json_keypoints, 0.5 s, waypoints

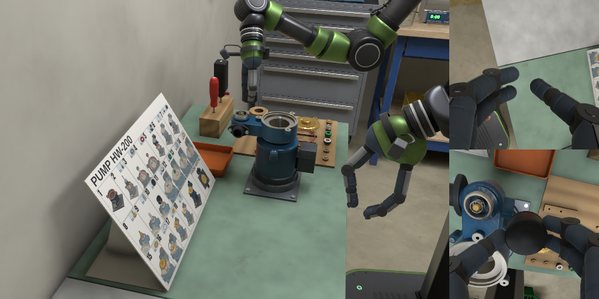R 595 -96 234, 0 -1 -100, 13 -99 1, 37, tips 0 -27 145, 12 27 147, -12 27 147. L 399 457 293, 34 25 -91, 87 -45 20, 13, tips 0 15 145, 12 -14 147, -12 -15 147. Base. Camera 590 1042 740, 5 -85 -52, -100 -7 2
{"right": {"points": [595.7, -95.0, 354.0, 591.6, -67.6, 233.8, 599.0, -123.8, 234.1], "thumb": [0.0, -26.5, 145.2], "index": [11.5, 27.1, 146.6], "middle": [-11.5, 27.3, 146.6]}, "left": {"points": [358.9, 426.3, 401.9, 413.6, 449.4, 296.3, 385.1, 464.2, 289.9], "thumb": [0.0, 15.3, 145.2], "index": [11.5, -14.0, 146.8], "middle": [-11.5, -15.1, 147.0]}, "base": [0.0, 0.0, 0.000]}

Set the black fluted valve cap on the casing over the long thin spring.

{"right": {"points": [615.8, -37.9, 348.5, 609.6, -18.0, 228.5, 621.9, -58.1, 228.5], "thumb": [0.0, -10.2, 140.3], "index": [11.5, 14.1, 143.6], "middle": [-11.5, 14.2, 143.5]}, "left": {"points": [358.9, 426.8, 401.6, 413.5, 450.0, 296.1, 385.3, 464.6, 289.7], "thumb": [0.0, 14.6, 144.4], "index": [11.5, -14.2, 146.9], "middle": [-11.5, -15.5, 146.9]}, "base": [-0.1, 0.1, 0.000]}
